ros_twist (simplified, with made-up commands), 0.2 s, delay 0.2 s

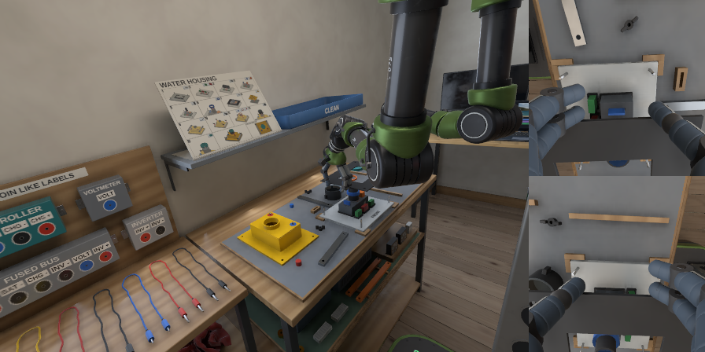R 429 -350 184, 1 -1 -100, -99 -14 -1, 60, tips 0 -39 146, 12 38 147, -12 38 146. L 445 -67 180, 0 2 -100, 99 -14 0, 60, tips 0 39 146, 12 -38 147, -12 -38 147. Base. Camera -73 677 586, 74 -58 -35, -65 -74 -16

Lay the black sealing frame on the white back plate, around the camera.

right_twist: {linear: {x: 0.001, y: -0.008, z: -0.003}, angular: {x: 0.00, y: 0.00, z: 0.00}}
right_gripper: {position: 0.065}
right_thumb: {thumb_x: 0.000, thumb_y: 0.000, thumb_z: 0.000}
right_index: {index_x: 0.000, index_y: 0.000, index_z: 0.000}
right_middle: {middle_x: 0.000, middle_y: 0.000, middle_z: 0.000}
left_twist: {linear: {x: 0.001, y: -0.008, z: -0.001}, angular: {x: 0.00, y: 0.00, z: 0.00}}
left_gripper: {position: 0.062}
left_thumb: {thumb_x: 0.000, thumb_y: 0.000, thumb_z: 0.000}
left_index: {index_x: 0.000, index_y: 0.000, index_z: 0.000}
left_middle: {middle_x: 0.000, middle_y: 0.000, middle_z: 0.000}
cmd_vel: {linear: {x: -0.002, y: 0.011}, angular: {z: 0.00}}
